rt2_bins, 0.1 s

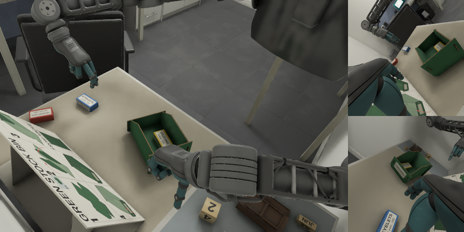R 515 -473 929, 0 1 -100, -17 99 1, 92, tips 15 -7 124, 24 100 126, 7 100 125, -10 40 66. L 601 15 985, 24 -10 -96, 20 98 -5, 72, tips 15 12 123, 15 -105 124, 6 -43 74, -10 -40 66. Base. Camera 832 186 1503, -55 -42 -72, -70 70 13

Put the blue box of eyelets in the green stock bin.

0 128 128 128 128 128 128 12 128 128 128 128 128 128 128 128 128 128 128 128 128 128 128 128 128 128 65 128 128 128 128 128 128 128 128 128 128 128 128 128 128 128
